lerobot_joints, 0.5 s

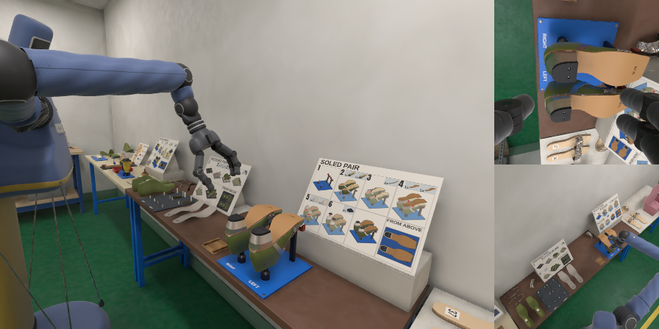R joints 134 81 -124 115 -85 -16 109, 674 -674 330, 38 -27 -89, 92 24 32, 89, tips 0 -57 177, 15 55 178, -15 55 178. Torso joints 739. Base. Camera 339 -1421 537, 49 85 -19, 87 -50 3
{"j1.pos": 134.1, "j2.pos": 81.1, "j3.pos": -124.4, "j4.pos": 114.5, "j5.pos": -84.7, "j6.pos": -16.2, "j7.pos": 108.8, "grip.pos": 58, "thumb_x.pos": 0.0, "thumb_y.pos": -56.6, "thumb_z.pos": 176.6, "index_x.pos": 15.2, "index_y.pos": 54.8, "index_z.pos": 177.9, "middle_x.pos": -15.2, "middle_y.pos": 55.2, "middle_z.pos": 178.0, "t1.pos": 738.8, "forward.pos": 0.0, "left.pos": 0.0, "turn_left.pos": 0.0}

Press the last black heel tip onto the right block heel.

{"done": true}
